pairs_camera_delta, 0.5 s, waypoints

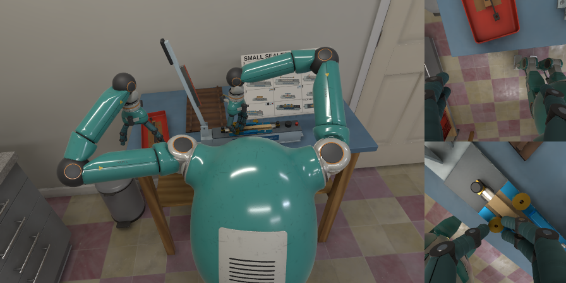R 102 -55 1157, 6 76 65, 66 -52 54, 16, tips 0 -17 145, 12 16 146, -12 16 146. L -258 -4 1024, 8 75 66, 99 2 -13, 126, tips 0 75 145, 12 -74 147, -12 -74 147. Base. Camera 826, -8 -75 -66

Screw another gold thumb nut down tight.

R: position x=+2 y=-1 z=+0 rotation rx=-4.5 ry=-51.2 rz=-43.9 grip=+1 thumb thumb_x=+0 thumb_y=+1 thumb_z=+0 index index_x=+0 index_y=+0 index_z=+0 middle middle_x=+0 middle_y=-1 middle_z=+0 | L: position x=+0 y=+0 z=+0 | base forward=+0 left=+0 turn_left=+0.0
